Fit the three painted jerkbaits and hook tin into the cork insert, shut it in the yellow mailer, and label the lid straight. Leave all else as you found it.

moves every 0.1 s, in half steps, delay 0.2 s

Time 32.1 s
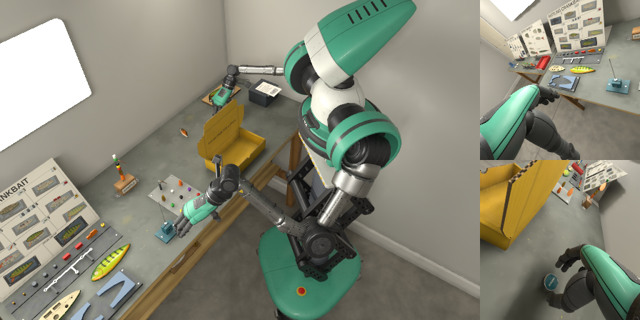C547 R469790603501600500433500426047t515516625i524578625m506577625r490540566l479539560e559727597 L461733411499600500597501523096t515512623i521394624m504394625r487393622l472396602e548739400

R500526500
R500522500
R500514500
hold
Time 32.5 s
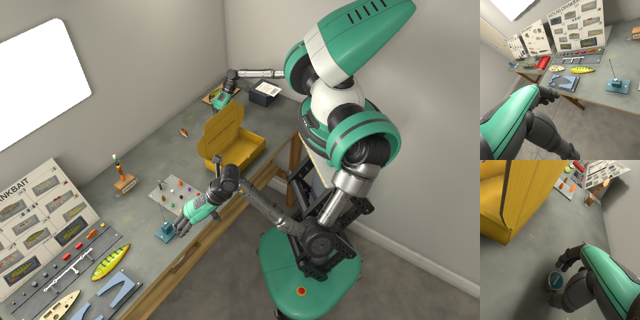C547 R468796603501600500433500426047t515516625i524578625m506577625r490540566l479539560e557729596 L461733411499600500597501523096t515512623i521394624m504394625r487393622l472396602e548739400

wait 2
Rt500506500i500495500m500495500
hold
Rm500495500
Rt500505500i500495500m500495500
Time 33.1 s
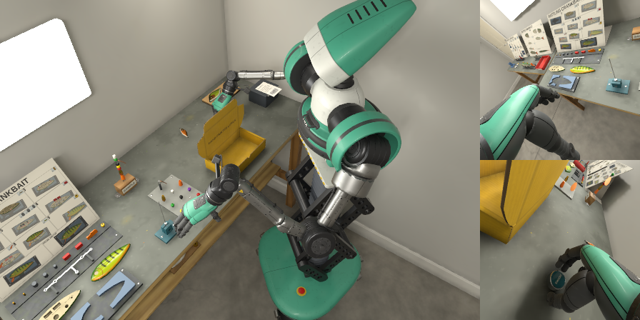C547 R468798603501600500433500426045t515517625i524577625m506577625r490540566l479539560e557729596 L461733411499600500597501523096t515512623i521394624m504394625r487393622l472396602e548739400

Rt500504500m500495500
Rt500504500i500496500m500495500
Rt500500499i500496500m500500499
Ri500496500m500500499
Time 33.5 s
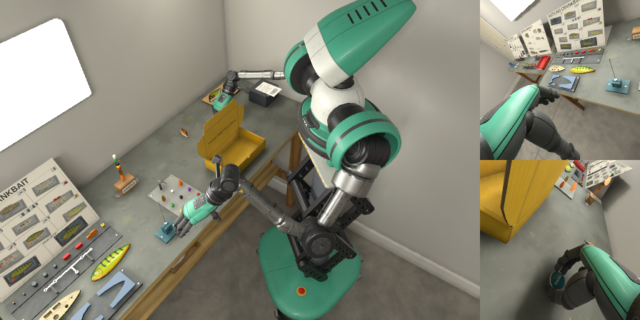C547 R468798603501600500433500426032t515523625i524570625m506570625r490540566l479539560e557729596 L461733411499600500597501523096t515512623i521394624m504394625r487393622l472396602e548739400

Ri500498500m500501500
Rt500507500m500497500
Rt501511498i500498499m500495499r500500497l500500497
Rt501508499i500499499m500496499l501500497
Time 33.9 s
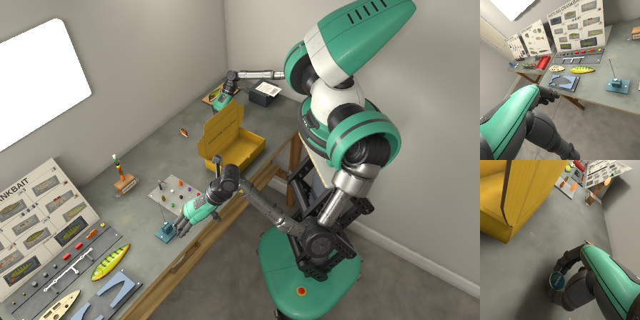C547 R468798603501600500433500426032t515522624i524568625m506570625r490540566l479539560e557729596 L461733411499600500597501523096t515512623i521394624m504394625r487393622l472396602e548739400

Ri499498499
Rt500507499i499496499m500496499r500500497l501501498
Rt500508499m500495499l500500498
Rr500500497l500500498
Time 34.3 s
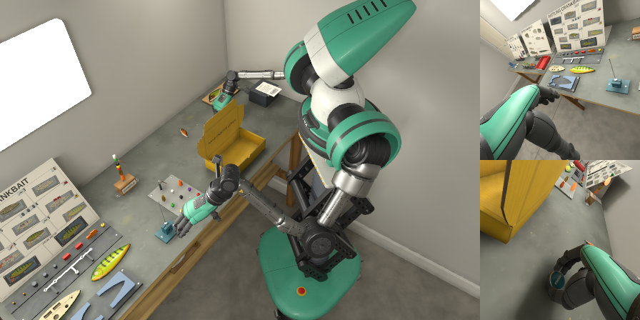C547 R468798603501600500433500426030t516524624i524569625m506569625r490540563l479539557e557729596 L461733411499600500597501523096t515512623i521394624m504394625r487393622l472396602e548739400

Rr500500497l500500498
R501494506500506500500t500509498l500501498
R500482520500516500500r500501497l500501498
R500478541500530500500m500495498l500501498
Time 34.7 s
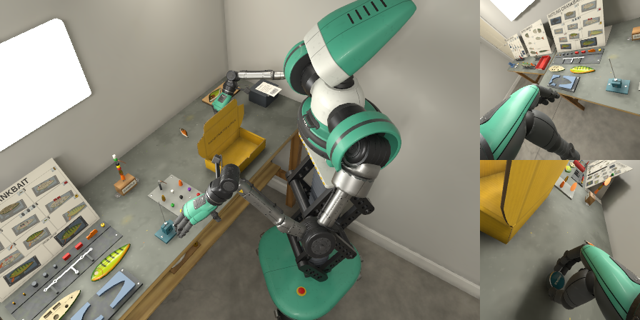C547 R468798603501600500433500426029t515524625i524568625m506569625r491540560l479540555e557729596 L461733411499600500597501523096t515512623i521394624m504394625r487393622l472396602e548739400

R500480567500546500500l500501498
R501486589499558498500r499501499
R502488601501562497500t501510498r499501499l500501499
R501490608502562499500t501511497i499495499m500494498
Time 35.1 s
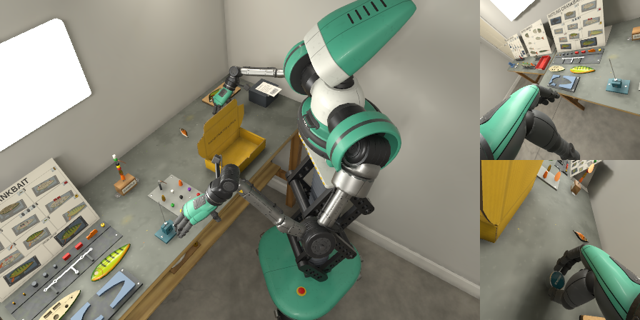C547 R468794609501600500422500438029t515524624i524568625m506569625r491541557l479541552e560728596 L461733411499600500597501523096t515512623i521394624m504394625r487393622l472396602e548739400

R499490611502564499500r500501499
R498488614502564499500r500502499e486484513
R498486614504564498500t500511498e478480516
R499488616504564498500e470480515
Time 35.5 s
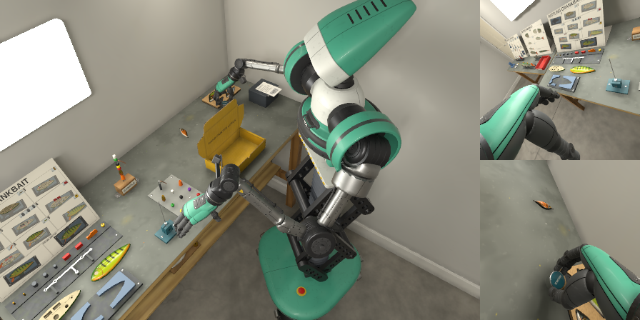C547 R468792635501600498401501485029t515525624i523568625m506569625r490542556l478542551e560727597 L461733411499600500597501523096t515512623i521394624m504394625r487393622l472396602e548739400

R497488616504564500500e461478515
R498488612504562500500
R498492603504560500500
R498500583504552500500
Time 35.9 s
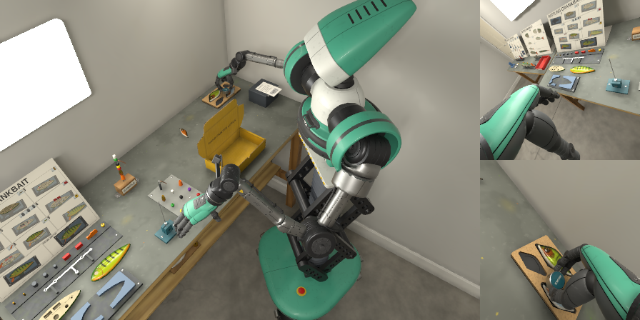C547 R468789659501600498405502532029t515525624i523568625m506569625r490543556l478542551e553723601 L461733411499600500597501523096t515512623i521394624m504394625r487393622l472396602e548739400

R498508557504538500500
R500510530504522498500
R501506513
hold
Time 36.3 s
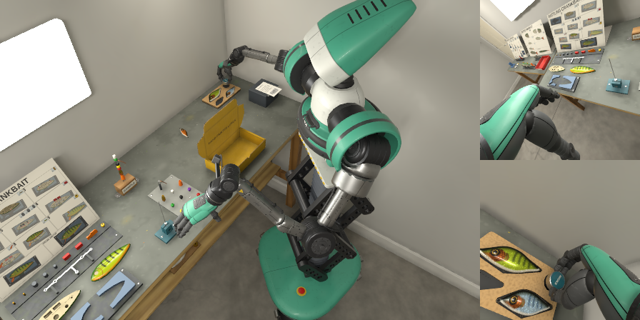C547 R468789677500600499423501564029t515525624i523568625m506569625r490543556l478542551e541718602 L461733411499600500597501523096t515512623i521394624m504394625r487393622l472396602e549739400

hold
hold
R499502498
R497506499501500502500
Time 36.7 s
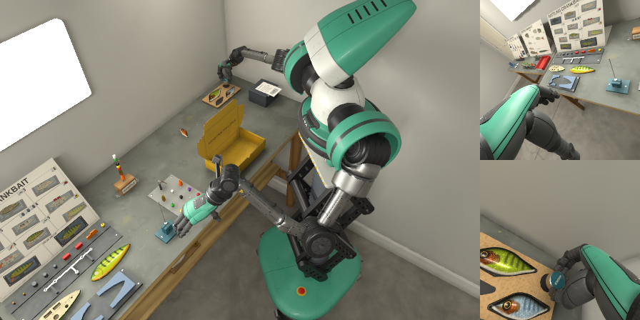C547 R468790679501600500426501567029t515525624i523568625m506569625r490543556l478542551e538718602 L461733411499600500597501523096t515512623i521394624m504394625r487393622l472396602e548739400

R497510499
R497510499
R497510499
R500510500
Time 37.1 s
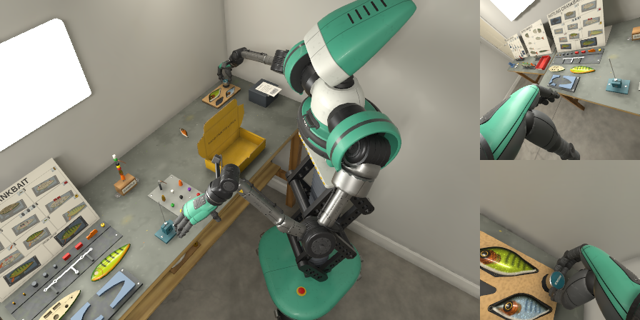C547 R468791678500600500426500567029t515525624i523568625m506569625r490543556l478542551e538718601 L461733411499600500597501523096t515512623i521394624m504394625r487393622l472396602e548739400

R500510500
R500510500
R499510498
R499510498
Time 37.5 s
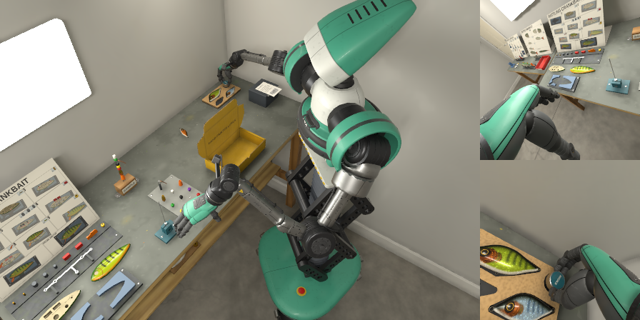C547 R467794678500600500426500567029t515525624i523568625m506569625r490543556l478542551e535718600 L461733411499600500597501523096t515512623i521394624m504394625r487393622l472396602e548739400

R500498500
hold
R501494502
hold
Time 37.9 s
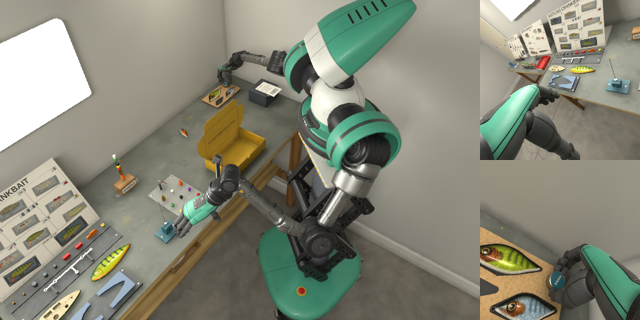C547 R467795678500600500426500567029t515524624i523568625m506569625r490543556l478542551e534718600 L461733411499600500597501523096t515512623i521394624m504394625r487393622l472396602e548739400

hold
hold
R499500498
R499502498
R499504498
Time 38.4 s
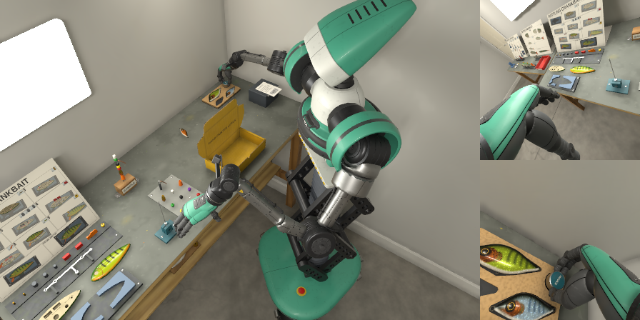C547 R467795678500600500426500567029t515524624i523568625m506569625r490543556l478542551e534718600 L461733411499600500597501523096t515512623i521394624m504394625r487393622l472396602e548739400

R499506498
R502510499
R502512499
R499508498
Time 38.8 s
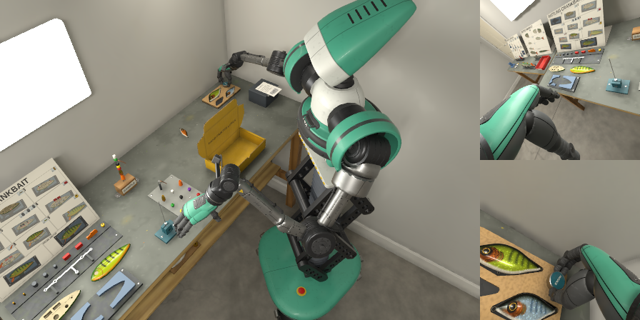C547 R467796678500600500426500567029t515524624i523568625m506569625r490543556l478542551e534719600 L461733411499600500597501523096t515512623i521394624m504394625r487393622l472396602e548739400

R500500500
hold
hold
hold
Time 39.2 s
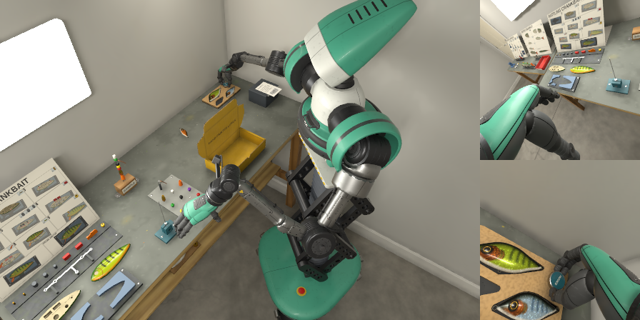C547 R468796678500600500426500567029t514524624i523568625m506569625r490543556l478542551e532718599 L461733411499600500597501523096t515512623i521394624m504394625r487393622l472396602e548739400

hold
hold
R500498500t501507499i500497500m500496499
Rt500501500i500499500m500499500
Rt500499500i500501500m500501500
